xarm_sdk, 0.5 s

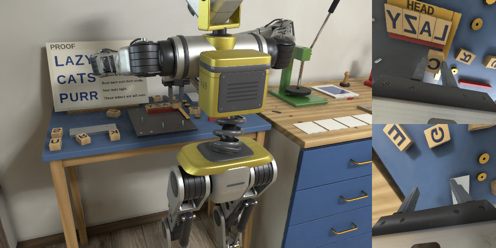R 469 -189 77, 0 0 -100, 8 100 0, 74. L 356 41 74, 0 0 -100, 0 -100 0, 33. Base. Camera -779 378 490, 87 -29 -41, -32 -95 1
right.set_servo_cartesian([468.7, -189.5, 76.9, 179.9, -0.1, 175.5])
right.set_gripper_position(570)
left.set_servo_cartesian([355.7, 40.8, 74.3, 179.8, -0.1, -0.3])
left.set_gripper_position(254)
base.move(0.0, 0.0, 0.0)

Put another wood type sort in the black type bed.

right.set_servo_cartesian([468.9, -189.6, 77.1, 179.9, -0.1, 175.5])
left.set_servo_cartesian([355.7, 40.4, 65.2, 180.0, 0.0, 0.1])
left.set_gripper_position(178)
base.move(-0.1, 0.0, 0.0)
